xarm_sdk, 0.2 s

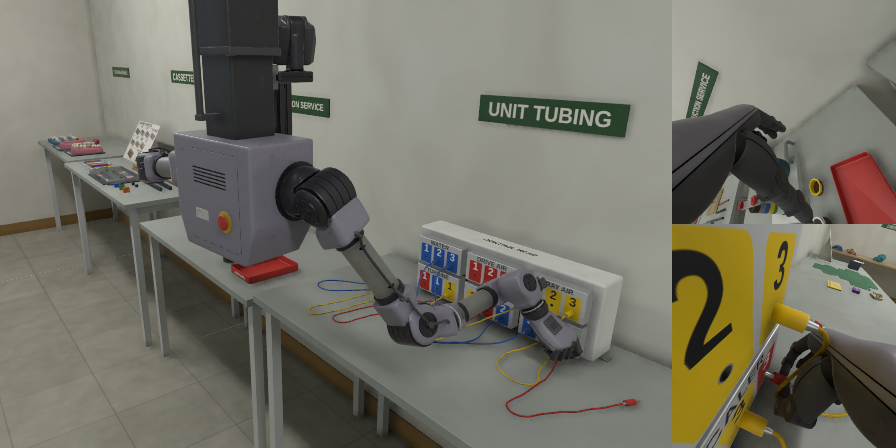R 551 -553 20, 37 4 -93, -12 -99 -10, 1, tips 15 35 108, 22 57 110, 5 45 63, -12 43 56, -28 40 51. L 469 483 299, 9 34 -94, -98 -12 -14, 96, tips 15 12 123, 26 -105 124, 5 -106 125, -16 -106 122, -40 -102 103. Base. Camera -666 -934 730, 69 66 -31, 70 -72 1
right.set_servo_cartesian([551.2, -553.2, 20.1, -174.1, -21.1, -9.2])
right.set_gripper_position(10)
right.move_thumb(14.7, 34.8, 108.3)
right.move_index(21.8, 57.1, 110.2)
right.move_middle(5.0, 44.7, 63.0)
right.move_ring(-11.8, 43.2, 55.6)
right.move_little(-27.7, 40.1, 51.1)
left.set_servo_cartesian([469.2, 482.9, 298.6, -171.5, 18.7, -80.1])
left.set_gripper_position(850)
left.move_thumb(15.0, 12.0, 123.1)
left.move_index(25.9, -105.4, 124.4)
left.move_middle(5.0, -106.2, 125.3)
left.move_ring(-16.1, -106.3, 121.7)
left.move_little(-39.7, -102.0, 103.2)
base.move(0.0, 0.0, 0.0)

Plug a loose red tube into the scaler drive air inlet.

right.set_servo_cartesian([552.5, -554.1, 20.8, -174.2, -21.2, -9.2])
right.set_gripper_position(1)
right.move_thumb(16.7, 40.8, 106.3)
right.move_index(21.7, 51.8, 107.7)
right.move_middle(5.0, 44.5, 63.2)
right.move_ring(-11.6, 43.3, 55.6)
right.move_little(-27.5, 40.2, 51.0)
left.set_servo_cartesian([469.4, 482.8, 298.7, -171.5, 18.7, -80.1])
